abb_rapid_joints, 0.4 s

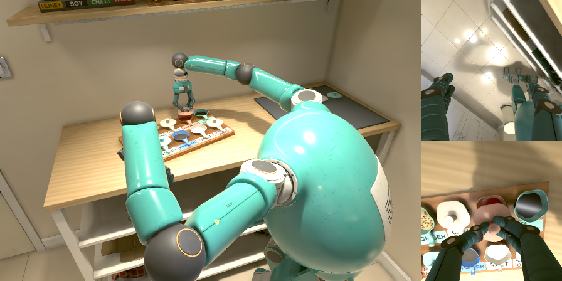R joints 112 54 -65 56 -91 101 -30, 652 -256 952, 0 0 -100, -54 -84 0, 6, tips 0 -12 144, 12 10 146, -12 13 146. L joints 120 115 -62 127 -57 106 -45, 323 359 1056, 1 0 -100, 0 -100 0, 126, tips 0 75 145, 12 -74 147, -12 -74 147. Torso joints 391. Base. Camera -83 735 1578, 43 -71 -56, -87 -49 -4
T_ROB_R: MoveAbsJ [111.9,53.8,-64.9,55.9,-90.8,101.2,-30.2], vmax, fine, tool0;
T_ROB_R: g_MoveTo 6.0;
T_ROB_R: Set_thumb [0.0,-11.6,144.4];
T_ROB_R: Set_index [11.5,10.2,145.7];
T_ROB_R: Set_middle [-11.5,12.9,145.9];
T_ROB_L: MoveAbsJ [119.9,115.2,-62.2,126.9,-57.5,105.6,-44.6], vmax, fine, tool0;
T_ROB_L: g_MoveTo 126.1;
T_ROB_L: Set_thumb [0.0,75.1,145.4];
T_ROB_L: Set_index [11.5,-74.1,146.5];
T_ROB_L: Set_middle [-11.5,-74.1,146.5];
Set_torso [390.9];
Set_base [0.0,0.0,0.0];

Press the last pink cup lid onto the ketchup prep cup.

T_ROB_R: MoveAbsJ [111.7,51.7,-66.7,53.4,-93.3,100.1,-29.6], vmax, fine, tool0;
T_ROB_R: g_MoveTo 0.0;
T_ROB_R: Set_thumb [0.0,-0.2,139.4];
T_ROB_R: Set_index [11.5,0.9,141.8];
T_ROB_R: Set_middle [-11.5,2.1,141.9];
T_ROB_L: MoveAbsJ [119.9,115.2,-62.2,127.0,-57.4,105.6,-44.6], vmax, fine, tool0;
